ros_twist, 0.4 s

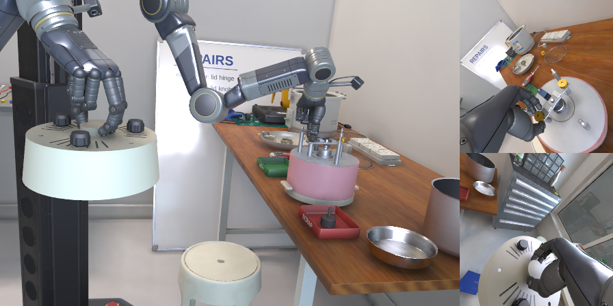R 408 -268 306, 0 0 -100, 99 15 0, 32, tips 15 24 124, 24 69 125, 6 71 125, -10 43 56, -22 42 51. L 449 456 187, 0 0 -100, 45 -89 0, 22, tips 15 -28 124, 24 -65 125, 6 -65 125, -10 -40 66, -21 -39 59. Base. Camera 927 -674 460, -53 80 -28, 81 58 9

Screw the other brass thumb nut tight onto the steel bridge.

right_twist: {linear: {x: 0.000, y: 0.000, z: 0.000}, angular: {x: 0.00, y: 0.00, z: 0.00}}
right_gripper: {position: 0.017}
right_thumb: {thumb_x: 0.000, thumb_y: 0.000, thumb_z: 0.000}
right_index: {index_x: 0.000, index_y: 0.000, index_z: 0.000}
right_middle: {middle_x: 0.000, middle_y: 0.000, middle_z: 0.000}
right_ring: {ring_x: 0.000, ring_y: 0.000, ring_z: 0.000}
right_little: {little_x: 0.000, little_y: 0.000, little_z: 0.000}
left_twist: {linear: {x: 0.000, y: 0.000, z: 0.000}, angular: {x: 0.00, y: 0.00, z: 0.00}}
left_gripper: {position: 0.002}
left_thumb: {thumb_x: -0.001, thumb_y: -0.018, thumb_z: -0.003}
left_index: {index_x: 0.000, index_y: 0.010, index_z: 0.000}
left_middle: {middle_x: 0.000, middle_y: 0.008, middle_z: 0.000}
left_ring: {ring_x: 0.000, ring_y: 0.000, ring_z: -0.003}
left_little: {little_x: 0.000, little_y: 0.000, little_z: 0.000}
cmd_vel: {linear: {x: 0.000, y: 0.000}, angular: {z: 0.000}}
